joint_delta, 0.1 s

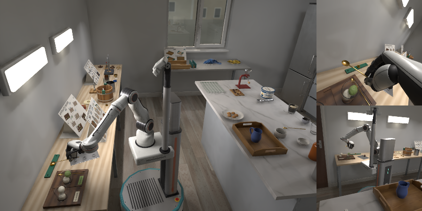R joints -35 21 103 -84 85 114, 641 154 203, 35 -15 -92, 31 -91 27, 0, tips 21 57 175, 30 79 177, 5 78 175, -16 62 160, -25 46 102. Torso joints 472. Base. Camera 446 1437 1242, -29 -83 -47, -95 32 1

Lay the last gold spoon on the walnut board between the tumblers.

R466617363521632509500t500510496i500495498m500495498r500500500l501500500 B500500500
